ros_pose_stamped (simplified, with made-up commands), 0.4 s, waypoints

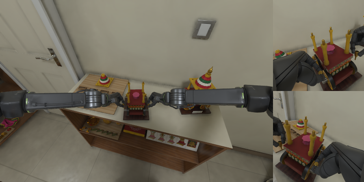R 522 -70 110, -8 47 -88, 99 11 -3, 2, tips 13 28 104, 14 48 105, 6 38 53, -9 36 47, -18 35 42. L 520 76 112, -4 -49 -87, -99 10 -1, 1, tips 13 -30 104, 13 -49 106, 6 -38 53, -8 -36 47, -18 -35 43. Base. Head 0 45. Camera 136 0 607, 70 0 -71, 0 -100 0
right_pose: {position: {x: 0.5219, y: -0.0697, z: 0.1105}, orientation: {x: -0.649, y: -0.720, z: -0.154, w: 0.194}}
right_gripper: {position: 0.0018}
right_thumb: {thumb_x: 0.0130, thumb_y: 0.0284, thumb_z: 0.1040}
right_index: {index_x: 0.0137, index_y: 0.0477, index_z: 0.1051}
right_middle: {middle_x: 0.0057, middle_y: 0.0381, middle_z: 0.0529}
right_ring: {ring_x: -0.0088, ring_y: 0.0363, ring_z: 0.0470}
right_little: {little_x: -0.0183, little_y: 0.0353, little_z: 0.0423}
left_pose: {position: {x: 0.5203, y: 0.0765, z: 0.1116}, orientation: {x: 0.647, y: -0.719, z: 0.173, w: 0.183}}
left_gripper: {position: 0.0008}
left_thumb: {thumb_x: 0.0126, thumb_y: -0.0300, thumb_z: 0.1044}
left_index: {index_x: 0.0132, index_y: -0.0489, index_z: 0.1056}
left_middle: {middle_x: 0.0056, middle_y: -0.0379, middle_z: 0.0529}
left_ring: {ring_x: -0.0081, ring_y: -0.0357, ring_z: 0.0468}
left_little: {little_x: -0.0184, little_y: -0.0354, little_z: 0.0428}
base: {forward: 0.0000, left: 0.0000, turn_left: 0.000}
head: {pan: 0.001, tilt: 0.787}

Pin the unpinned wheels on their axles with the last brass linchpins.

right_pose: {position: {x: 0.5298, y: -0.0602, z: 0.0995}, orientation: {x: -0.649, y: -0.719, z: -0.156, w: 0.193}}
right_gripper: {position: 0.0002}
right_thumb: {thumb_x: 0.0146, thumb_y: 0.0407, thumb_z: 0.1000}
right_index: {index_x: 0.0154, index_y: 0.0357, index_z: 0.1001}
right_middle: {middle_x: 0.0057, middle_y: 0.0380, middle_z: 0.0527}
right_ring: {ring_x: -0.0091, ring_y: 0.0358, ring_z: 0.0466}
right_little: {little_x: -0.0177, little_y: 0.0345, little_z: 0.0429}
left_pose: {position: {x: 0.5270, y: 0.0678, z: 0.1003}, orientation: {x: 0.648, y: -0.719, z: 0.174, w: 0.182}}
left_gripper: {position: 0.0000}
left_thumb: {thumb_x: 0.0145, thumb_y: -0.0432, thumb_z: 0.1001}
left_index: {index_x: 0.0162, index_y: -0.0349, index_z: 0.1004}
left_ring: {ring_x: -0.0081, ring_y: -0.0358, ring_z: 0.0466}
left_little: {little_x: -0.0182, little_y: -0.0355, little_z: 0.0428}
